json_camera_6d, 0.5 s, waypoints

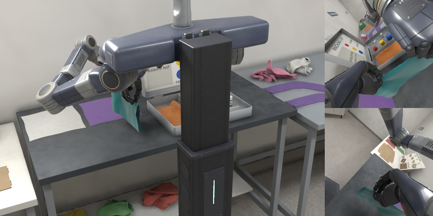R -122 -29 1711, 3 90 44, -90 22 -39, 0, tips 16 34 124, 23 50 124, 6 47 125, -10 43 56, -22 42 51. L -195 -91 1839, 3 89 45, -90 22 -38, 0, tips 17 -51 120, 24 -62 125, 5 -61 123, -10 -43 56, -22 -42 51. Base. Camera 924, -3 -89 -45
{"right": {"position": [-0.122, -0.029, 1.711], "rotation": [0.444, 0.386, -0.808, -0.895, 0.223, -0.386], "gripper": 0.000, "thumb": [0.016, 0.034, 0.124], "index": [0.023, 0.050, 0.124], "middle": [0.006, 0.047, 0.125], "ring": [-0.010, 0.043, 0.056], "little": [-0.022, 0.042, 0.051]}, "left": {"position": [-0.195, -0.091, 1.839], "rotation": [0.443, 0.391, -0.807, -0.896, 0.223, -0.384], "gripper": 0.000, "thumb": [0.017, -0.051, 0.120], "index": [0.024, -0.062, 0.125], "middle": [0.005, -0.061, 0.123], "ring": [-0.010, -0.043, 0.056], "little": [-0.022, -0.042, 0.051]}, "base": [0.000, 0.000, 0.000]}

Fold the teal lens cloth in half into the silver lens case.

{"right": {"position": [-0.063, -0.045, 1.737], "rotation": [0.445, 0.393, -0.805, -0.895, 0.224, -0.385], "gripper": 0.000, "thumb": [0.017, 0.052, 0.118], "index": [0.021, 0.044, 0.122], "middle": [0.005, 0.038, 0.120], "ring": [-0.010, 0.042, 0.056], "little": [-0.021, 0.042, 0.051]}, "left": {"position": [-0.135, -0.108, 1.866], "rotation": [0.445, 0.392, -0.806, -0.895, 0.226, -0.384], "gripper": 0.000, "thumb": [0.017, -0.056, 0.117], "index": [0.023, -0.056, 0.123], "middle": [0.005, -0.058, 0.122], "ring": [-0.010, -0.043, 0.055], "little": [-0.021, -0.041, 0.051]}, "base": [0.000, 0.000, 0.000]}
